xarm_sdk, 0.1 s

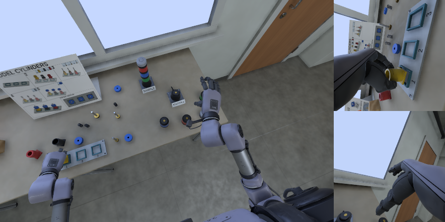R 457 -266 1124, 72 -12 -68, 57 -46 68, 96, tips 15 -12 123, 26 105 124, 5 106 125, -16 106 122, -40 102 103. L 431 495 912, 28 52 -81, -89 46 -1, 31, tips 15 -22 125, 22 -69 125, 5 -67 125, -12 -43 56, -28 -40 51. Base. Camera 213 -19 1685, 34 -12 -93, -34 -94 0
right.set_servo_cartesian([456.8, -265.6, 1124.4, 135.0, -14.9, 65.7])
right.set_gripper_position(850)
right.move_thumb(15.0, -12.0, 123.1)
right.move_index(25.9, 105.4, 124.4)
right.move_middle(5.0, 106.3, 125.3)
right.move_ring(-16.1, 106.2, 121.7)
right.move_little(-39.7, 102.0, 103.2)
left.set_servo_cartesian([430.9, 495.3, 912.4, -179.5, 36.0, -117.1])
left.set_gripper_position(272)
left.move_thumb(14.7, -22.1, 124.6)
left.move_index(22.4, -68.9, 125.1)
left.move_middle(5.0, -66.7, 125.0)
left.move_ring(-11.8, -43.2, 55.9)
left.move_little(-27.7, -40.0, 50.8)
base.move(0.0, 0.0, 0.0)

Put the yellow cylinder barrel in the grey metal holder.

left.set_servo_cartesian([431.1, 496.2, 912.3, -179.4, 35.5, -116.6])
left.set_gripper_position(142)
left.move_thumb(16.3, -39.2, 121.2)
left.move_index(21.4, -58.0, 122.1)
left.move_middle(5.0, -60.1, 122.9)
left.move_ring(-11.7, -42.9, 55.7)
left.move_little(-27.4, -39.6, 51.3)
